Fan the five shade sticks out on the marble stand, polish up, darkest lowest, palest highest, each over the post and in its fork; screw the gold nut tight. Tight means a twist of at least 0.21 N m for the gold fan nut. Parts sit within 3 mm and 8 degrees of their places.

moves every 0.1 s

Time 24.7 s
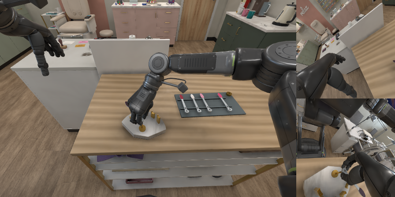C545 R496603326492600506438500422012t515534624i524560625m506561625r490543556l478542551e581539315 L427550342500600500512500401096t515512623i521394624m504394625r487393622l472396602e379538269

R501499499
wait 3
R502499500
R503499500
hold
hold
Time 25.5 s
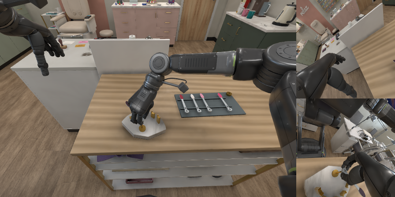C545 R496603326492600506438500422012t515534624i524560625m506561625r490543556l478542551e582539315 L427550342500600500512500401096t515512623i521394624m504394625r487393622l472396602e379538269

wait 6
R501500499500497500500
R501501500499493500500
R501502500499492499500
R501503500500495499500
R501504499500498500500
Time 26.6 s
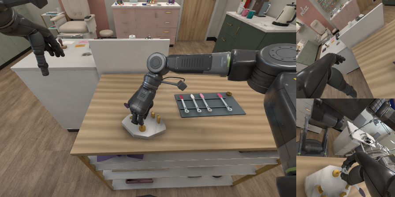C545 R496604326493600505445500417012t515534624i524560625m506561625r490543556l478542551e579541316 L427550342500600500512500401096t515512623i521394624m504394625r487393622l472396602e379538269

R502504499
R502504499t501514495m500492496
R501505499
R501505499
R501505499
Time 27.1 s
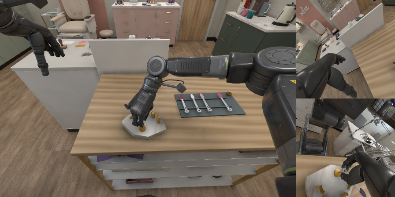C545 R497607326492600504445499416012t516534624i524560625m506561624r490543556l478542551e579543316 L427550342500600500512500401096t515512623i521394624m504394625r487393622l472396602e379538269

R501504500e499498500
R501504499e497500501
R500503499e497500501
R501504499e498503501
R501505499
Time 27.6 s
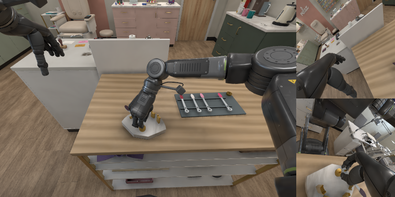C545 R496610326493600504445499416012t516534624i524560625m506561624r490543556l478542551e578543316 L427550341500600500512500401096t515512623i521394624m504394625r487393622l472396602e379538269

R501504499
R501505499
R501504499
R501504499
R501505499
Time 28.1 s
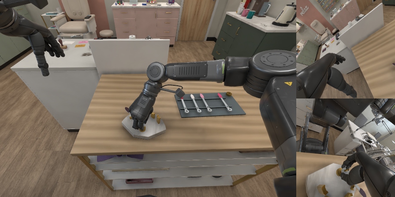C545 R496613326492600504445499417012t516534624i524560625m506561624r490543556l478542551e578545317 L427550342500600500512500401096t515512623i521394624m504394625r487393622l472396602e379538269

R501505499
R501504499
R501504500
R501504500
R501503499
